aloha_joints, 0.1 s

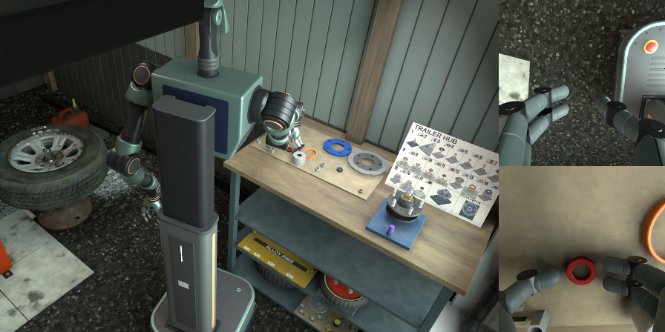R joints 36 -8 51 -7 -87 108, 597 -163 853, 0 0 -100, -22 -97 0, 42, tips 0 -30 129, 12 29 131, -12 29 131. L joints -32 8 72 0 -41 89, 105 331 593, -2 12 -99, -8 -99 -12, 30, tips 0 24 145, 12 -23 147, -12 -23 147. Torso joints 821. Base. Camera -1017 -551 2028, 74 27 -62, 39 -92 6
[-0.561, 0.145, 1.260, 0.003, -0.719, 1.562, 0.23, 0.000, 0.024, 0.145, 0.012, -0.023, 0.147, -0.012, -0.023, 0.147, 0.634, -0.139, 0.886, -0.116, -1.520, 1.886, 0.33, 0.000, -0.030, 0.129, 0.012, 0.029, 0.131, -0.012, 0.029, 0.131, 0.821, 0.000, 0.000, 0.000]

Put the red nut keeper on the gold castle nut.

[-0.561, 0.145, 1.260, 0.003, -0.719, 1.562, 0.24, 0.000, 0.024, 0.146, 0.012, -0.023, 0.147, -0.012, -0.023, 0.147, 0.634, -0.139, 0.886, -0.115, -1.520, 1.885, 0.24, 0.000, -0.024, 0.129, 0.012, 0.024, 0.131, -0.012, 0.024, 0.131, 0.821, 0.000, 0.000, 0.000]
